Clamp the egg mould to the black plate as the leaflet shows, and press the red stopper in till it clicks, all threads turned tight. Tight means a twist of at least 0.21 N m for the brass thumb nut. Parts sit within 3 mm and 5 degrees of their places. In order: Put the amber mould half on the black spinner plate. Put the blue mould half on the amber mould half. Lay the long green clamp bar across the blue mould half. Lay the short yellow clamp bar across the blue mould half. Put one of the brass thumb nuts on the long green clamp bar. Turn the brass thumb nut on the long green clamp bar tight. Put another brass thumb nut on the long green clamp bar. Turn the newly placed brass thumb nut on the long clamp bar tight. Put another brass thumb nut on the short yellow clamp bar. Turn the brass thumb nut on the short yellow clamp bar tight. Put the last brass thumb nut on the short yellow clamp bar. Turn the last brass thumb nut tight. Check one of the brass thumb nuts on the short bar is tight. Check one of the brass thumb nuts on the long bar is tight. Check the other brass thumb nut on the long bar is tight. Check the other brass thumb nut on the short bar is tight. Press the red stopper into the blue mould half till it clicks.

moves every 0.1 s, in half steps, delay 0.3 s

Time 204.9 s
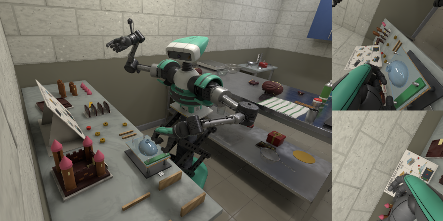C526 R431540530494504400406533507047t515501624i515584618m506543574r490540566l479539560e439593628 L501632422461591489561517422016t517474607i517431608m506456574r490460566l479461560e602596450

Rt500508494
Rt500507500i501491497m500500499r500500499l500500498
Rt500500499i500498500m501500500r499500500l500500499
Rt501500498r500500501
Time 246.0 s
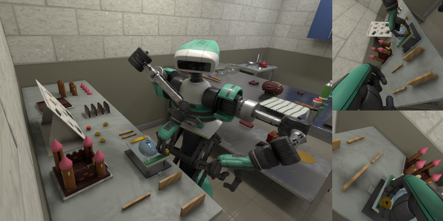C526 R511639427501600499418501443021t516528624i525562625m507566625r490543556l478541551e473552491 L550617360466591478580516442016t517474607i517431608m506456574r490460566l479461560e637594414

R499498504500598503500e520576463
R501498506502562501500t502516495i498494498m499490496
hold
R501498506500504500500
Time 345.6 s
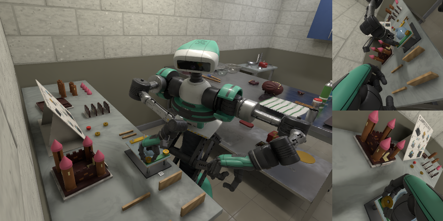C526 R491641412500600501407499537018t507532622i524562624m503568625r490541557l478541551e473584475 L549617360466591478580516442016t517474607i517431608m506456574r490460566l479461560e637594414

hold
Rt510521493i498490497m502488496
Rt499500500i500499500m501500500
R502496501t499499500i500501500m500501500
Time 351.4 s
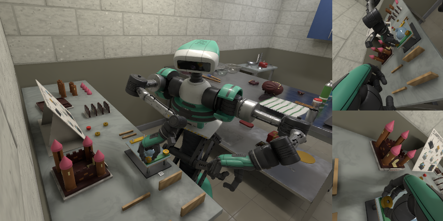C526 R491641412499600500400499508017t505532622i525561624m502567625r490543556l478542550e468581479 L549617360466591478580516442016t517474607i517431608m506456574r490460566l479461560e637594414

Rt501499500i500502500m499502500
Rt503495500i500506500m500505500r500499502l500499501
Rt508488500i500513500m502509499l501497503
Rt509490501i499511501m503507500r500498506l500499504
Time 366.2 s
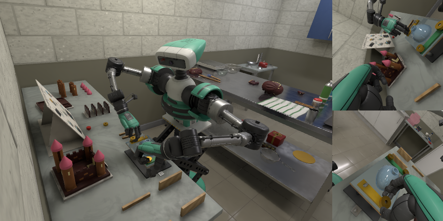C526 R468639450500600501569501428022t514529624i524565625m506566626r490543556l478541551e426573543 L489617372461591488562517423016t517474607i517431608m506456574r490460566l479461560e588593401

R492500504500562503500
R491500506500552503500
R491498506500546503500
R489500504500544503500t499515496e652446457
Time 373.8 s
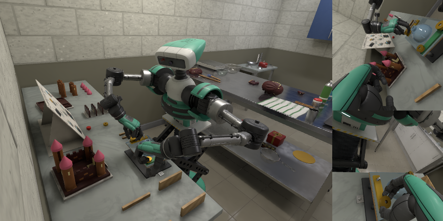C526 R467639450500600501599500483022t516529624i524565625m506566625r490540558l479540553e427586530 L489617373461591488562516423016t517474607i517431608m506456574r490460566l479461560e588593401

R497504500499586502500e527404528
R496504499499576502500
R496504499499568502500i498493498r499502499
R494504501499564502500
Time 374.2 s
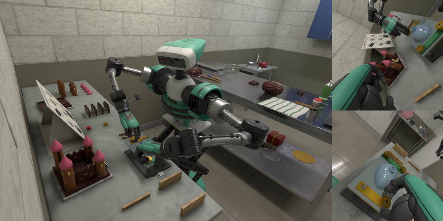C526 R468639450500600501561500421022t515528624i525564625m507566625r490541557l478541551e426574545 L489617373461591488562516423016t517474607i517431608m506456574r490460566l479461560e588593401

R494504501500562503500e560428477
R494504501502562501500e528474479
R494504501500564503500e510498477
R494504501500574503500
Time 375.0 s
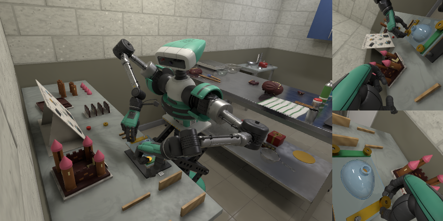C526 R469639450501600500465500406022t515528624i524564625m507566625r490543556l478542551e442549538 L489617373461591488562516423016t517474607i517431608m506456574r490460566l479461560e588594401

R498502499502606504500e543524420
R500502497500606503500e512564424
R500502497500606503500t503517495m499494498e489602427
R501500498500604503500e485618436
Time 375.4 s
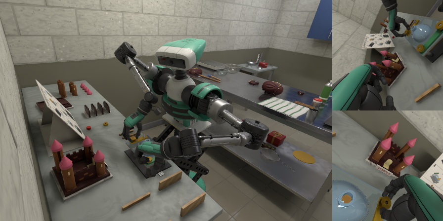C526 R469639449501600499410501457022t514528624i524563625m507566625r490543556l478542551e448551522 L489617373461591488562516423016t517474607i517431608m506456574r490460566l479461560e588593401

R501500498500604500500e493612450
R501500498500582500500
R503500500502540501500t505514496m500491497
R503500500
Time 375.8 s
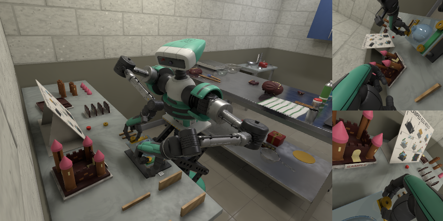C526 R468639449500600500406500533022t512529624i524564625m506567625r490543556l478542551e448569508 L489617373461591488562516423016t517474607i517431608m506456574r490460566l479461560e587594401

hold
R501500498500500500500
Rt501507499i499496499m500495499
R503500500500496500500t499500500i500500501m500500501
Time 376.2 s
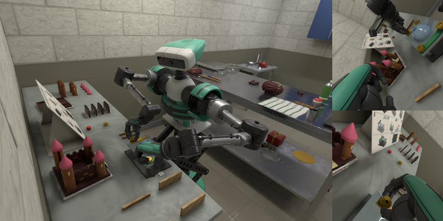C526 R468640449500600500424500566022t514530623i524565625m506568626r490543556l478542551e449578504 L489617373461591488562516423016t517474607i517431608m506456574r490460566l479461560e587594401

R503500500500490500500t500499500i500501500m500501500
R502500501500484500500t500498500i500501500m500502500
R500502503500462500500t500498500i500502499m500502499
R500502503501428498500t500497500i500502500m500503500e471494528
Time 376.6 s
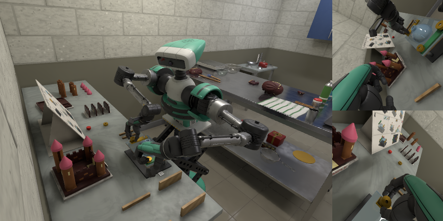C526 R468639449500600500423500564024t514529624i524567626m506569626r490543556l478542551e449578504 L489617373461591488562516423016t517474607i517431608m506456574r490460566l479461560e588594401

R500500503501404498500t501495500i500505499m500503499r500498504l501498502
R500498503498396499500i500504500m500501500l500499503
R499498504500396500500t501497501r500498507l501498505
R499500504501396498500r500500504l500499504
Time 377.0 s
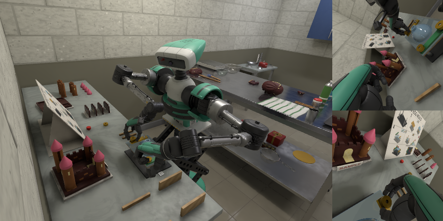C526 R469640449501600501404500530029t514526624i524569625m506572626r490543556l478542551e446577507 L489617372461591488562517423016t517474607i517431608m506456574r490460566l479461560e588594401

R499502502501396498500t500499500r500500504e448498583
R499500502501394498500l500500502
R500500503501394498500r500500502e456512592
R499500504500396497500r500500502l501500502
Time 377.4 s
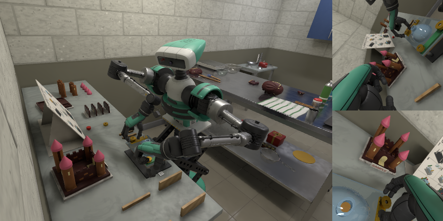C526 R468640450500600500412501453035t515522625i524573625m506572626r490541562l478540556e435574520 L489617372461591488562517423016t517474607i517431608m506456574r490460566l479461560e588594401

R498500503500400497500
R497502500500406497500r500499501e481526556
R497500498500412497500r500499501
R497500498501414496500
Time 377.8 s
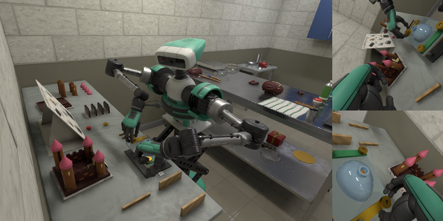C526 R468640450500600501471501404036t515522624i524573625m506572626r490541565l478540559e426576539 L489617373461591488562516423016t517474607i517431608m506456574r490460566l479461560e588593401

R497498498501416496500
R498498499500412497500e494570481
R498500499501404498500
R498500499501398498500
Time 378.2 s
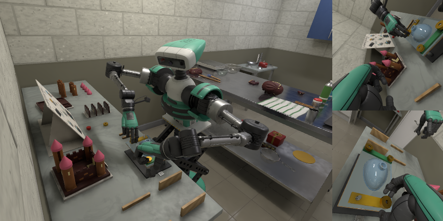C526 R468640450500600500536500407036t515522624i524573625m506572626r490540566l479540559e423582548 L489617372461591488562516423016t517474607i517431608m506456574r490460566l479461560e588594401

R500498497498396499500
R500500497498394499500e531518416
R500500497500394500500
R501498498502394501500e548486406
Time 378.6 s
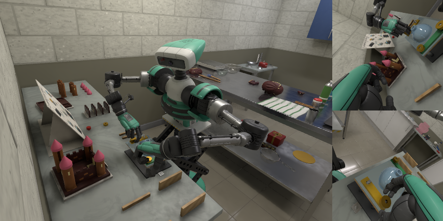C526 R467640450500600501589500454036t515522624i524573625m506572626r490540566l479540559e424595540 L489617373461591488562516423016t517474607i517431608m506456574r490460566l479461560e588594401

R501500498502394501500
R500498497502394501500e559474417
R498498499500394503500e560456430
R498498499500394503500e559452441
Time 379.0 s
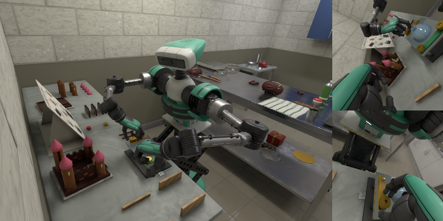C526 R467640449501600500595499530036t515522624i524573625m506572626r490540566l479540559e431597521 L489617373461591488562516423016t517474607i517431608m506456574r490460566l479461560e588594401

R500500500500394503500e556440455
R497500500500418503500e543444470
R496498502500460503500
hold
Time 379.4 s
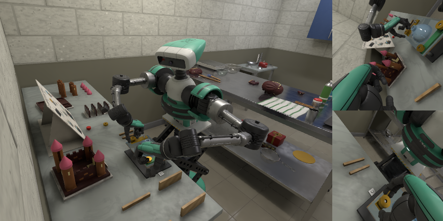C526 R468640449502600500545499589036t515522624i524573625m506572626r490540566l479540559e443590506 L489617373461591488562516423016t517474607i517431608m506456574r490460566l479461560e588593401

hold
hold
hold
R501498498500504500500t500502500i499497500m500496499
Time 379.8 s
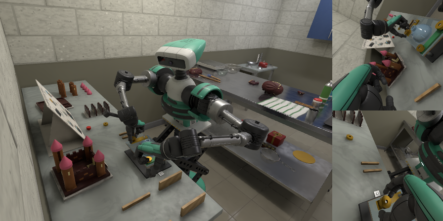C526 R468640449501600500519500598036t515522624i524573625m506572626r490540566l479540559e448583503 L489617373461591488562516423016t517474607i517431608m506456574r490460566l479461560e588594401

R500498500500506500500t500507500i499491500m500491499
R500500500500506500500t500511500i500488500m500488500
R500500500500508500500t500510500i500489500m501500500
R501500498499514502500t501499500i500499499m500499499
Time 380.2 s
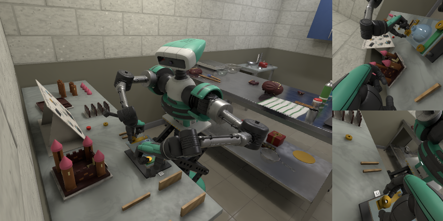C526 R468640449501600500521500598033t515523624i524571625m506570625r490540566l479540559e448583503 L489617372461591488562516423016t517474607i517431608m506456574r490460566l479461560e588594401

R500502497499526502500t501505498i499497498m500496497r500500498l500500499
R500502500500556500500t502512496i498494497m500491497r500500497l500500497
R500502500500588500500t502514496i498491498m500491497
R500502500500602500500t502514496i498490497m500490497r500500497
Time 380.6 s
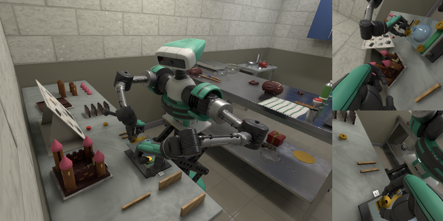C526 R468640449500600500529500596025t514527625i525566626m506568626r490540566l479540559e448584503 L489617373461591488562516423016t517474607i517431608m506456574r490460566l479461560e588594401

R499502502497604500500r500500497l501501498e438522566
R500502500497606500500i498490497l501501498
R500502500498606499500r500500497l501501498e444502585
R499502502498606499500
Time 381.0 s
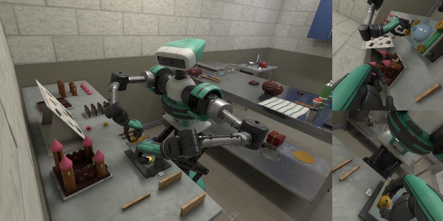C526 R467640449500600501580500559022t516529624i524566625m507566625r490540562l478540556e440587510 L489617373461591488562516423016t517474607i517431608m506456574r490460566l479461560e588594401

R499502502500606500500t500515496r500501497l500500498e461480593
R499502502500606500500
R499504502499604502500m499492498r500501498l500500498e487446575
R499504502499598502500
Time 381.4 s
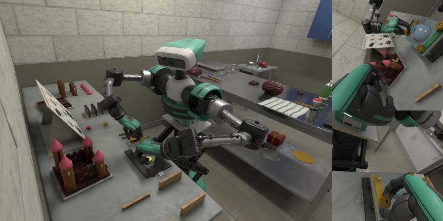C526 R467640450500600501599500485022t516528624i524565625m507566625r490540559l479541554e428587528 L489617373461591488562516423016t517474607i517431608m506456574r490460566l479461560e588594401

R499504502499592502500
R499504502499582502500r500501499l500501499e530402523
R496504502499572502500
R496504502499566502500
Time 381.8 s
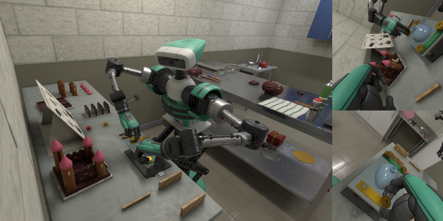C526 R468640450500600501562501422022t515528624i524565625m506566625r490541557l479541552e425577543 L489617373461591488562516423016t517474607i517431608m506456574r490460566l479461560e588594401

R496504502500564503500r499501499
R496504502500566503500e538456479
R496504502500566503500e507498480
R496502502500570503500
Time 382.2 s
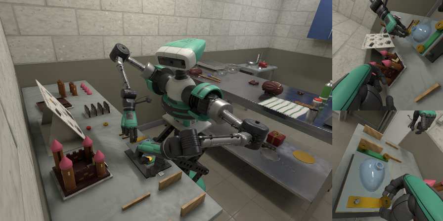C526 R468639450501600500514500401022t515528624i524565625m506565625r490542556l478542551e434556545 L489617373461591488562516423016t517474607i517431608m506456574r490460566l479461560e588594401

R497502500500584503500
R498504499500598503500e534494431
R498502499500604503500t499516495i499492498r500501500
R497502500500606503500
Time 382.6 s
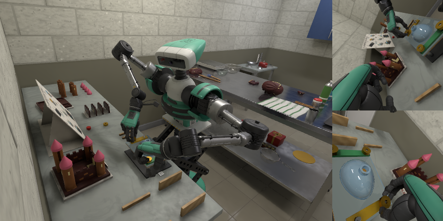C526 R469640450501600500463500407022t516528624i524565625m506565625r490542556l478542551e440551540 L489617373461591488562516423016t517474607i517431608m506456574r490460566l479461560e588594401

R497502500500606503500
R498502499502606504500e527542423
R500500497500604503500e497584428
R502500497502604501500e481612436
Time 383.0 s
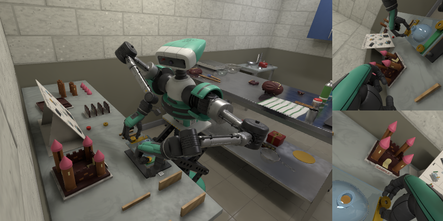C526 R469640449501600499409501459022t514528624i524564625m506565625r490543556l478542551e448550524 L489617373461591488562516423016t517474607i517431608m506456574r490460566l479461560e588593401

R502500497500604500500e483624442 Le500498500
R501500498502594501500t504516495
R503500500502558501500e508544476
R503500500
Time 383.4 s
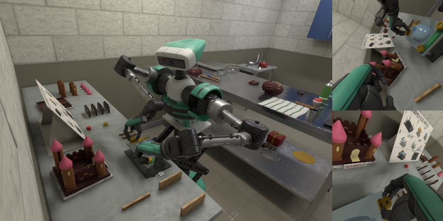C526 R468640449501600499407501536022t512528624i524564625m506566626r490543556l478542551e449565509 L489617373461591488562516423016t517474607i517431608m506456574r490460566l479461560e587594401

Rt505515496m500490496
hold
Rt503510498i499494499m500493498
R501500498500496500500t500503500i500498500m500498500
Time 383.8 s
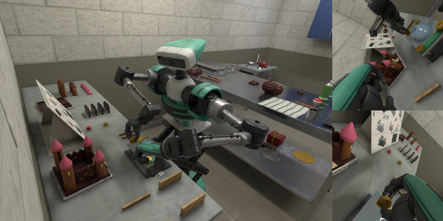C526 R468640449500600500425500566022t513529623i524565625m506567626r490543556l478542551e449577504 L489617373461591488562516423016t517474607i517431608m506456574r490460566l479461560e588593401

R501500498500492500500t499500500i500501500m500501500
R501500498501488498500t499499500m500502500
R501500498501474498500t499498500i500502500m500502500
R500500500501442498500t499497500i500502500m500502500e478500519
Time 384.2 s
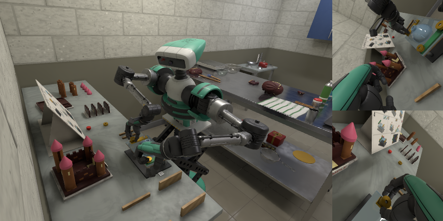C526 R468640449500600500424500565023t514528624i525566626m506567626r490543556l478542551e449577504 L489617373461591488562516423016t517474607i517431608m506456574r490460566l479461560e588593401

R502500501500410500500t500495500i500505500m500504500r500499502l500499501
R502500504500396500500t501496500m501504499r500497503l500498504
R499498504501396498500t501497500i499503499m501502499r500497505l501497504
R499498504501396498500t501498500r500499506l501499505
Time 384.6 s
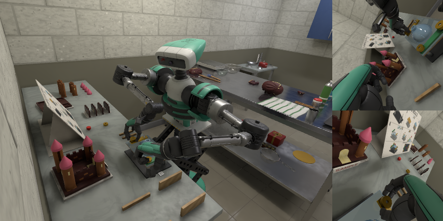C526 R468640449501600501407500537029t513526624i525569626m505570626r490543556l478542551e447577506 L489617372461591488562517423016t517474607i517431608m506456574r490460566l479461560e588593401

R500500503501396498500i499500500m500499500r500500505
R500502503501396498500r500500504l500500503e447504588
R499500504500394497500
R498500503500394497500r500500502l500500502e459516594
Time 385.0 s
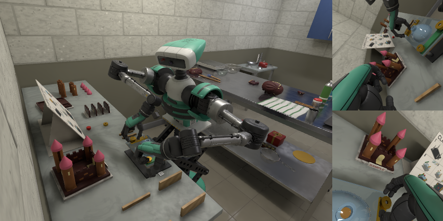C526 R469640449500600500408500460036t514522624i524572625m506573625r490540562l478539556e437574519 L489617373461591488562517423016t517474607i517431608m506456574r490460566l479461560e588593401

R497498500500398497500t501500500 Le502496501
R499500502500404497500l501500501
R499506502501410498500
R495498496500414497500e490524527
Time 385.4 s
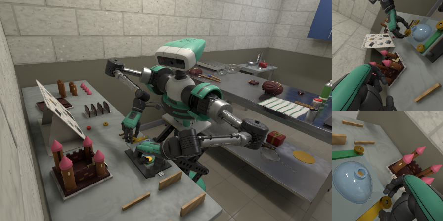C526 R468639450500600501464500407036t514522624i523572626m506573625r490540565l478539559e427576538 L489617372461591488561516423016t517474607i517431608m506456574r490460566l479461560e588593401

R497500498501416496500
R498498499500414497500e494562488
R498500499501406498500
R498500499501400498500
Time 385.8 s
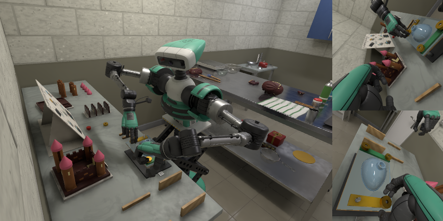C526 R468640450499600500530500405036t515522624i523572626m506573625r490540566l479539559e423582548 L489617372461591488562516423016t517474607i517431608m506456574r490460566l479461560e588593401

R500498497500396497500
R500498497500394497500
R501500498500394500500e535512409
R501500498500394500500e544490408
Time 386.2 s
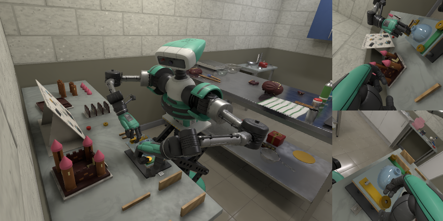C526 R467640450500600501585500447036t515522624i523572626m506573625r490540566l479539559e423594541 L489617373461591488562516423016t517474607i517431608m506456574r490460566l479461560e588593401

R498498499502394501500
R498498499500394503500e557482413
R501500498500394503500e559460424
R498498499500394503500e558454436
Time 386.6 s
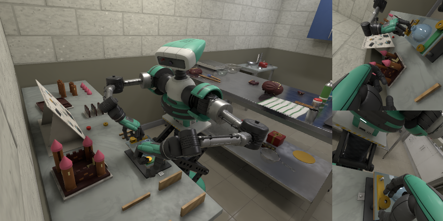C526 R467640449502600500597499523036t515522624i523572626m506573625r490540566l479539559e430597523 L489617372461591488562516423016t517474607i517431608m506456574r490460566l479461560e588593401

R498498499500396503500e557450447
R497500500500406503500e550438463
R497498500500442503500
hold
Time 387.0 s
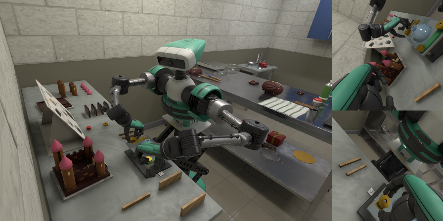C526 R468640449502600500552499585036t515522624i523572626m506573625r490540566l479539559e442591507 L489617372461591488562516423016t517474607i517431608m506456574r490460566l479461560e588594401

hold
hold
hold
R502500501500502500500t500502500i500496500m500497500
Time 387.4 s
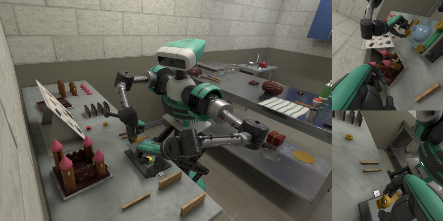C526 R468640449501600500519500598036t515522624i523572626m506573625r490540566l479539559e448583502 L489617373461591488562516423016t517474607i517431608m506456574r490460566l479461560e588593401

R502500501500506500500t500508500i500491500m500491500
R500500500500508500500t500511500i500488500m500488500
R498500499500508500500t500510501i500499500m500489500
R498502499499514502500t500500499i499497499m500498499
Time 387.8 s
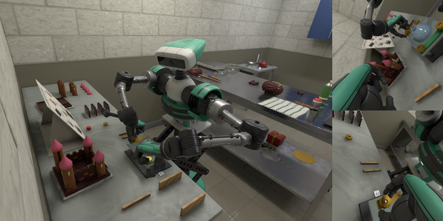C526 R468640449501600500520500598033t515523624i523570626m506571625r490540566l479539559e448584502 L489617372461591488562516423016t517474607i517431608m506456574r490460566l479461560e588593401

R498502499499526502500t501507497i499494497m500495496r500500498l500500498
R498504499500558500500t502513495i499490497m499492495r500500497
R498502499500590500500t502514496l501500497
R498502499499606502500r500500497
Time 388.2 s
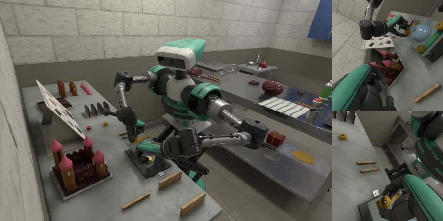C526 R468640449500600500530500596025t515527625i524567626m506567627r490540566l479539559e448584503 L489617373461591488562516423016t517474607i517431608m506456574r490460566l479461560e588593401

R499502502497610500500m500492497r500500497l501501497
R499502502497610500500
R500502500498610499500r500500497l500500498
R500502500498610499500l500500498
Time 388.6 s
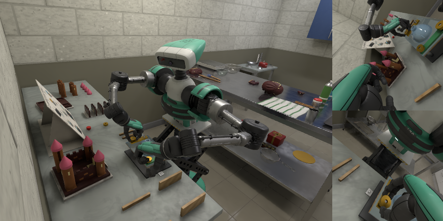C526 R468640449499600500582500558022t515529624i524566625m506566625r490540562l479539556e440587510 L489617373461591488562516423016t517474607i517431608m506456574r490460566l479461560e588593401

R499502502500610500500r500501497l500500498e462478594
R499504502500608500500
R502504501497606500500m500493498r500501498l500501498e488442576
R500504503497598500500
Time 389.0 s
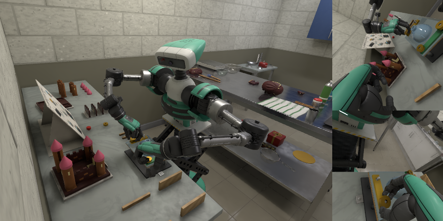C526 R467640450500600501598500480022t516528624i524566625m506566625r490540559l479540553e428588529 L489617373461591488562516423016t517474607i517431608m506456574r490460566l479461560e588593401

R499502502500588500500
R499502502500580500500t501514496m500494498r500501499l500501499e536400512
R499504502499572502500
R498504503499566502500
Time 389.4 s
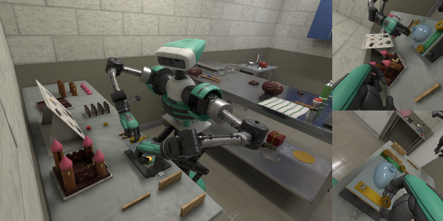C526 R468640450500600500558500419022t515528624i524565625m506566625r490541557l478541551e425576544 L489617373461591488562516423016t517474607i517431608m506456574r490460566l479461560e588594401

R498504503502566501500r499502499e542444481
R499504502502574501500e508498479
R499504502500584503500e495522466
R498502499500594503500
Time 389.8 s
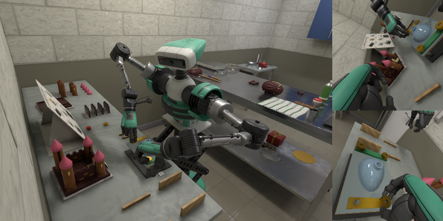C526 R468640450501600500510500400022t515529624i524566625m506566625r490542556l478542551e435555544 L489617373461591488562516423016t517474607i517431608m506456574r490460566l479461560e588593401

R498502499500602503500
R498502499500608503500e556484415
R500502497500610503500
R500500497500610503500e562502414
